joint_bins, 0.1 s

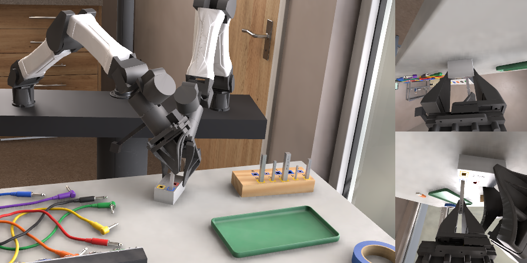R joints 38 56 56 27 73 -20, 523 111 89, 32 62 -71, -90 43 -3, 7. L joints 24 25 133 -29 90 -1, 460 120 26, 70 -32 -63, 43 90 1, 50. Camera 1674 -38 660, -91 16 -38, 14 99 7

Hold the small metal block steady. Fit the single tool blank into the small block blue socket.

127 128 134 121 125 129 0 128 128 128 128 128 128 135
